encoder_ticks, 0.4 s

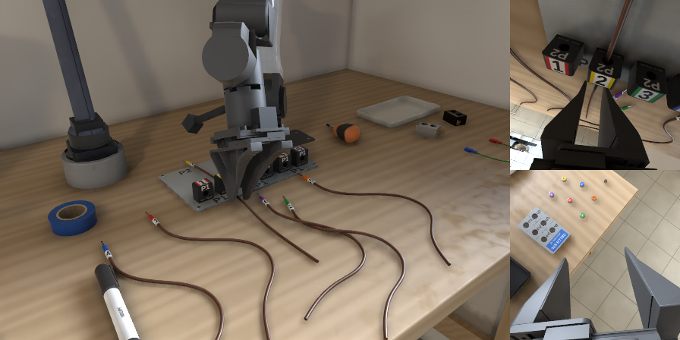R joints -45 -10 130 54 49 82, 324 -358 121, 52 41 -75, 76 -61 20, 75. L joints 42 -27 150 32 100 45, 217 155 20, 42 -15 -90, -5 98 -19, 22. Camera 706 -105 343, -76 45 -46, 52 85 -2
1538,1934,3529,2659,2603,2981,75,2528,1744,3753,2416,3181,2565,22

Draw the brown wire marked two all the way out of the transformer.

1538,1934,3529,2659,2603,2981,75,2528,1749,3754,2413,3181,2565,10
